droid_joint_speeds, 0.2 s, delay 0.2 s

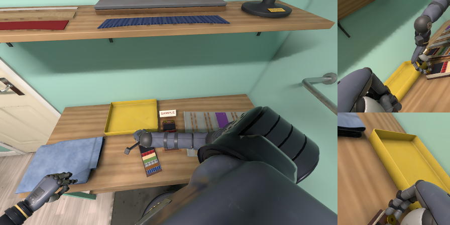R joints 12 26 -46 93 -4 -59 58, 482 -151 46, 0 1 -100, 100 -8 0, 12, tips 14 33 124, 24 59 125, 6 61 126, -10 43 56, -22 42 51. L joints 6 47 -25 97 110 -48 -78, 451 176 190, 18 -46 -87, -30 81 -49, 0, tips 21 -44 80, 18 -48 125, 6 -44 75, -10 -40 66, -22 -38 60. Torso joints 870. Base. Head -42 52. Camera 106 -51 795, 46 -41 -79, -67 -74 0

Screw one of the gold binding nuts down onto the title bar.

[-0.01, -0.36, 0.18, -0.19, -0.38, -0.48, 0.52, 1.00, 0.000, 0.000, 0.000, 0.000, 0.000, 0.000, 0.000, 0.000, 0.000, 0.000, 0.000, 0.000, 0.000, 0.000, 0.000, 0.00, 0.00, -0.01, 0.01, -0.01, 0.01, 0.01, 1.00, 0.000, 0.000, 0.000, 0.000, 0.000, 0.000, 0.000, 0.000, 0.000, 0.000, 0.000, 0.000, 0.000, 0.000, 0.000, 0.000, 0.000, 0.000, 0.00, 0.00, 0.00]
